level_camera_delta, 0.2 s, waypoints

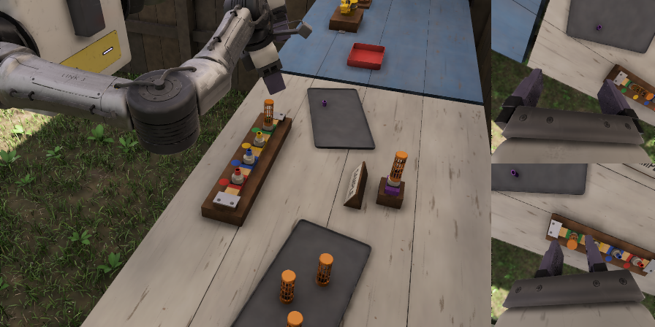R 62 453 853, 35 93 6, 18 0 -98, 38. L 96 422 1101, 31 95 0, -2 1 -100, 94. Camera 628, 0 63 78, 100 0 0

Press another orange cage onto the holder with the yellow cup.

R508481454500507501500 L500500500
